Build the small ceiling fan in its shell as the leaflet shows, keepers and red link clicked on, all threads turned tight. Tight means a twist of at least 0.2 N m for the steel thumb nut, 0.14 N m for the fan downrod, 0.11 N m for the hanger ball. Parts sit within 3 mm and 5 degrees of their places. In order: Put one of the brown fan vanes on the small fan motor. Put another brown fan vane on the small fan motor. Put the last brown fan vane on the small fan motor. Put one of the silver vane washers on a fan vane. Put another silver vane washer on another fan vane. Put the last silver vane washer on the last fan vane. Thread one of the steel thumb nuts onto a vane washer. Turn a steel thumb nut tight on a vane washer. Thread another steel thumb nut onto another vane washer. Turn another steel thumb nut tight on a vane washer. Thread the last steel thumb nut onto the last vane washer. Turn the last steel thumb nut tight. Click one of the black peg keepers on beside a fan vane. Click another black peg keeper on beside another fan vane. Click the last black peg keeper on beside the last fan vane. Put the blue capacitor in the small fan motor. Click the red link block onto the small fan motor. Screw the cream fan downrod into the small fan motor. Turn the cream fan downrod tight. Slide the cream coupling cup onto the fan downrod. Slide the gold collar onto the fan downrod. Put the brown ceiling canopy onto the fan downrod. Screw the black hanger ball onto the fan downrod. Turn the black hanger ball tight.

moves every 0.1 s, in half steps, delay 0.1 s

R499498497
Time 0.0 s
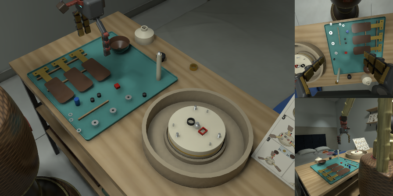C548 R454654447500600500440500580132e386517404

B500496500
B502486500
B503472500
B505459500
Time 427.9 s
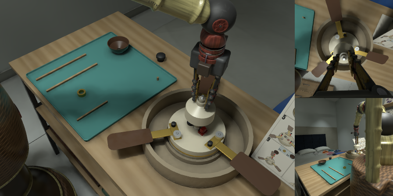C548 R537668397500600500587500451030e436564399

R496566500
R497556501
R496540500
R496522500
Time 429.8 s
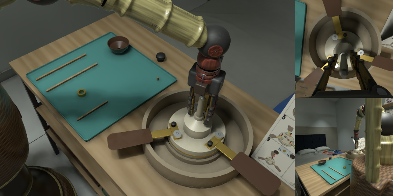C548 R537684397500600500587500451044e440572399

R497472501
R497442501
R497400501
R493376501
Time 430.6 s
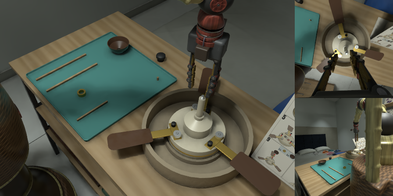C548 R533652399501600500587499451044e432557400

R381520557
R383536558
R384548556
R386548557
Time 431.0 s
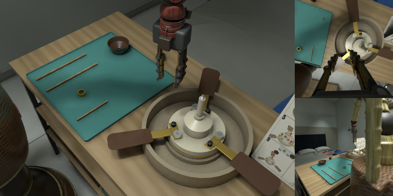C548 R510656411501600500587499451044e416541404

R386548557
R383548558
R383548558
R383546558
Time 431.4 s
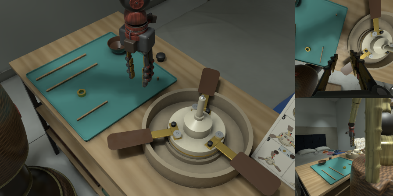C548 R487667423501600499587499451044e404534409

R386546557
R384548556
R384548556
R384548556
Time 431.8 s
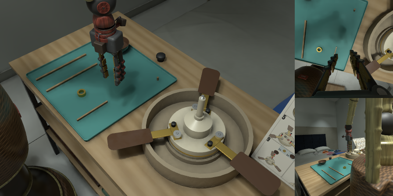C548 R463678435501600499587499451044e395531415

R386548557
R386550555
R394554552
R409560543
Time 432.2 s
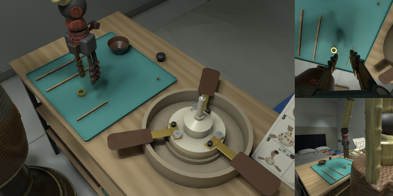C548 R439688446501600499587499451044e388531421

R444566528
R477570512
R497558501
R502542496
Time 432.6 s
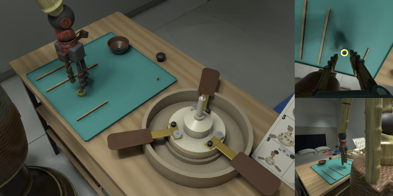C548 R429703452500600499587499451044e390537429

R501518498
hold
hold
hold
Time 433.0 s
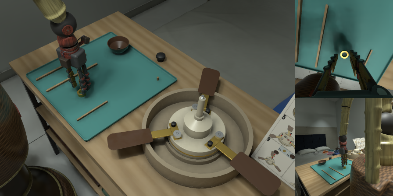C548 R429707452500600500587500451044e393541431

hold
hold
R502498496
R502498495
hold
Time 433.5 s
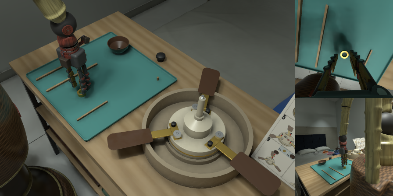C548 R430707452500600500587500451044e393541431

hold
hold
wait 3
R499512497
R497526497
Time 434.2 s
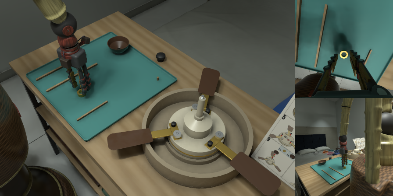C548 R430707451500600500587500451044e394541431

R497530497
R499522497
R499512497
hold
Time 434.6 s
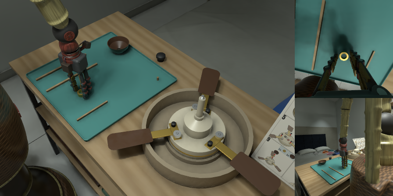C548 R430712451500600500587500451044e397545432

hold
hold
hold
R498496499500500500460
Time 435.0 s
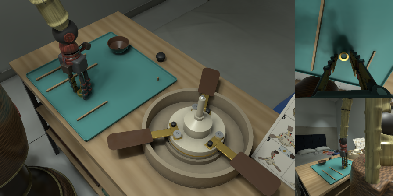C548 R430713451500600500587500451044e397545433

R498496499500500500460
R499496497500500500460
R499498497
hold
R500498500500500500460
R501496498500500500463
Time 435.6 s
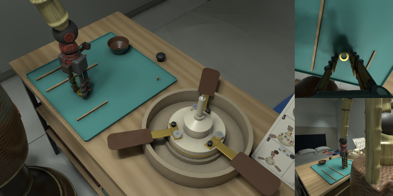C548 R429713451500600500587500451037e397545433

hold
hold
R498498499
hold
